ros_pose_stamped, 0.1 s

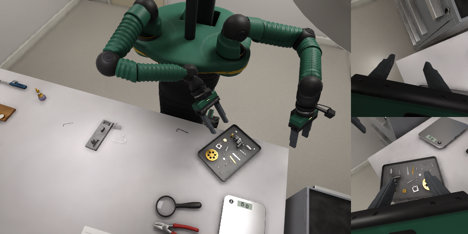R 343 239 153, 34 66 -67, 89 -46 0, 70. L 302 568 154, 19 28 -94, 82 -57 0, 70. Base. Camera 893 231 985, -53 -18 -83, -33 95 0
right_pose: {position: {x: 0.3434, y: 0.2395, z: 0.1535}, orientation: {x: -0.781, y: -0.473, z: -0.349, w: 0.211}}
right_gripper: {position: 0.0697}
left_pose: {position: {x: 0.3019, y: 0.5681, z: 0.1544}, orientation: {x: -0.873, y: -0.456, z: -0.153, w: 0.079}}
left_gripper: {position: 0.0701}
base: {forward: 0.0000, left: 0.0000, turn_left: 0.000}

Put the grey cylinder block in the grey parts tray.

finished: true
